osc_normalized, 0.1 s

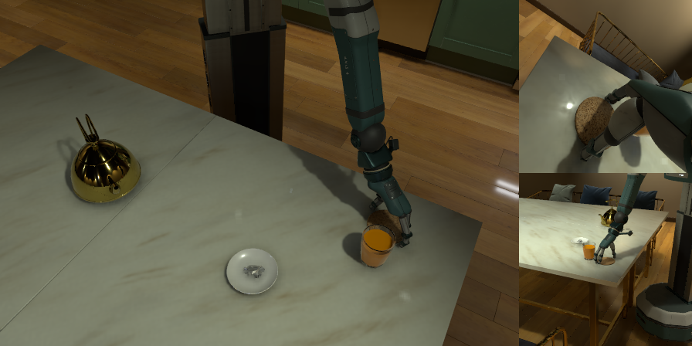R 661 191 16, 0 0 -100, 96 28 0, 96, tips 15 -12 123, 21 102 126, 4 106 125. Camera 1202 -254 909, -65 15 -75, 24 97 -1

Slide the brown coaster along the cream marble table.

[0.000, 0.000, 0.000, 0.000, 0.000, 0.000, -1.00, 0.000, 0.000, 0.000, 0.000, 0.000, 0.000, 0.000, 0.000, 0.000]
